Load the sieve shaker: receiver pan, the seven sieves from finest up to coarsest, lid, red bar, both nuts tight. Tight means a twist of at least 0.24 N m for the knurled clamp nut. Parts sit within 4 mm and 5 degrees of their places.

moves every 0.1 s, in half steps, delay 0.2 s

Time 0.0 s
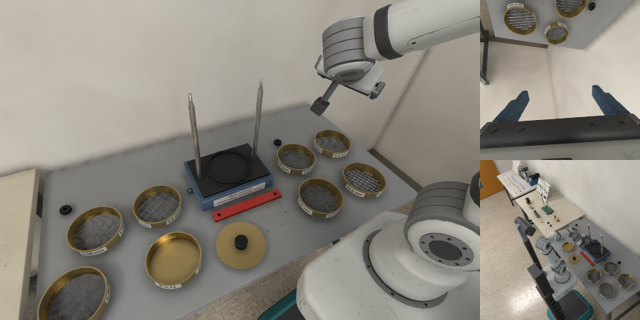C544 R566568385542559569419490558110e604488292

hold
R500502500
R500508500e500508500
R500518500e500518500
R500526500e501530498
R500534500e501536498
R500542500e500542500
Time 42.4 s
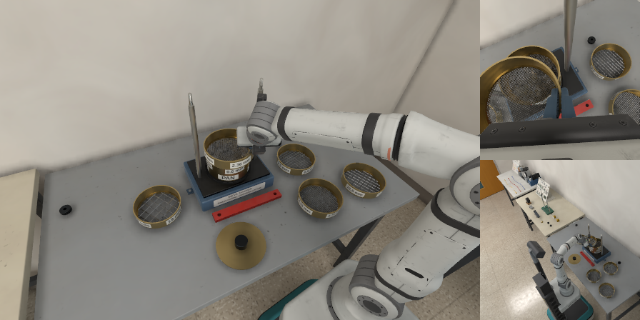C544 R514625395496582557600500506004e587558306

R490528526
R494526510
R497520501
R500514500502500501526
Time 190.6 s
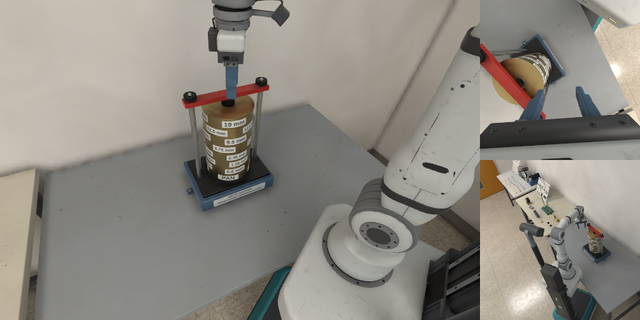C544 R498568374500600500497500400054e572500319

hold
hold
hold
hold
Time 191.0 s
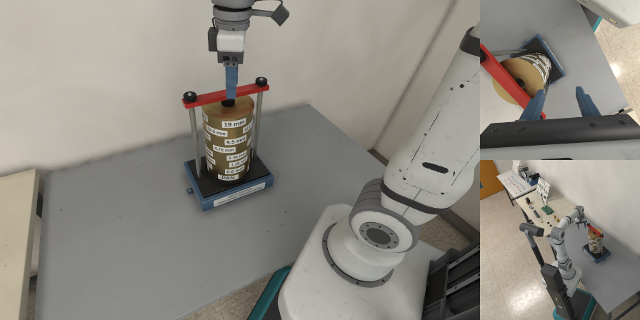C544 R498568374500600500497500400054e572500320

hold
hold
hold
hold
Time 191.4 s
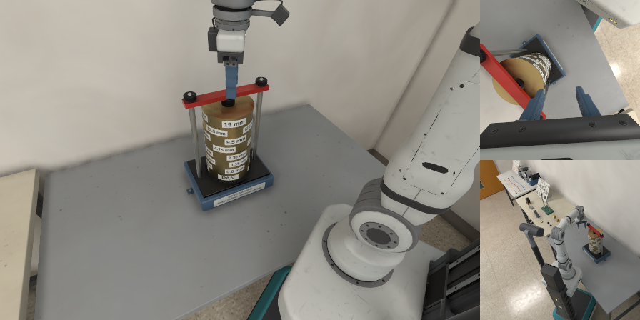C544 R498568374500600500497500400054e572500320

done
